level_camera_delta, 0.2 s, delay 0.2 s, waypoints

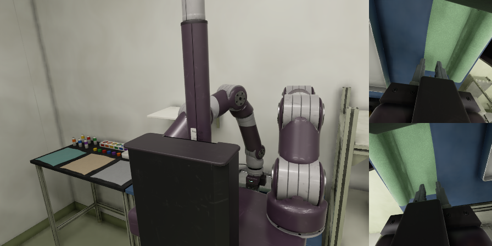R 386 620 853, 0 100 0, 51 0 86, 28. L 265 620 927, 0 100 0, -50 0 -86, 28. Base. Camera 1480, -2 27 96, 100 6 0

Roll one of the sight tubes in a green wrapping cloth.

R501519502499500501500 L501519500499500501500 B500500500
